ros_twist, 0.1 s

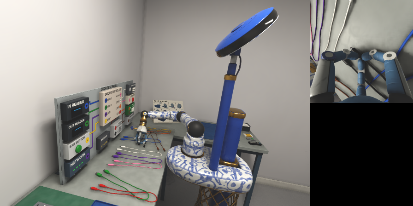R 476 -123 5, -4 54 -84, 5 -84 -54, 9, tips 0 -17 132, 9 4 133, -9 5 133. Base. Camera 137 1055 663, 19 -95 -24, -97 -22 8

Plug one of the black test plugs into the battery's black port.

twist: {linear: {x: 0.000, y: 0.000, z: 0.000}, angular: {x: 0.00, y: 0.00, z: 0.00}}
gripper: {position: 0.008}
thumb: {thumb_x: 0.000, thumb_y: 0.000, thumb_z: 0.000}
index: {index_x: -0.016, index_y: -0.015, index_z: 0.000}
middle: {middle_x: -0.030, middle_y: 0.015, middle_z: -0.002}
cmd_vel: {linear: {x: 0.000, y: 0.000}, angular: {z: 0.00}}
